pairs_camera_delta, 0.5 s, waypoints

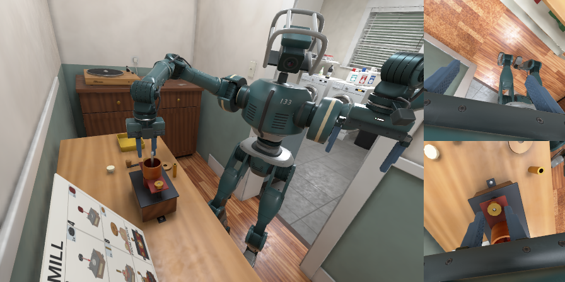R -222 39 652, -13 87 48, 90 -10 42, 34. L 360 38 481, -13 87 47, -82 -36 45, 110. Base. Camera 529, 13 -87 -47

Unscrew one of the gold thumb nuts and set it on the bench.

R: position x=-2 y=+17 z=+8 rotation rx=-0.1 ry=-0.2 rz=-0.1 | L: position x=+0 y=+0 z=+0 | base forward=+0 left=+0 turn_left=+0.0
